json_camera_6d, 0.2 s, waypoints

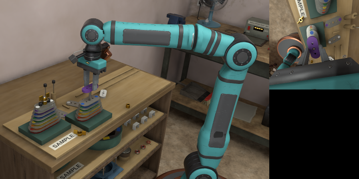R -176 -16 1278, -10 88 47, -82 -34 46, 32. Camera 772, 10 -88 -47
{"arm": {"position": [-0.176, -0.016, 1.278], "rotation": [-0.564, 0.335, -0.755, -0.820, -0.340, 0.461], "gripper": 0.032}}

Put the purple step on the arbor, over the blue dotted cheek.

{"arm": {"position": [-0.176, -0.008, 1.284], "rotation": [-0.564, 0.334, -0.755, -0.820, -0.341, 0.461], "gripper": 0.022}}
